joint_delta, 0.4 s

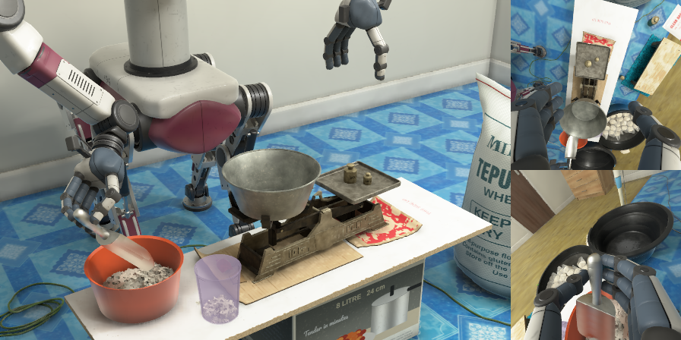R joints 95 46 52 101 -6 89 78, 608 -400 493, 70 -54 -46, -70 -62 -34, 15, tips 0 -18 144, 23 16 146, 0 16 146, -23 13 146. L joints 130 44 71 108 87 74 75, 625 197 681, 0 0 -100, 98 17 0, 100, tips 0 59 145, 23 -58 147, 0 -58 147, -23 -58 147. Torso joints 23. Camera 1768 -693 1145, -78 44 -44, 50 87 -3

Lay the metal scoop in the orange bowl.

R469509506418485353576485t500524488i500488496m500487495r500488495 L501500500501500501500501t500500500i500499500m500499500r500500500
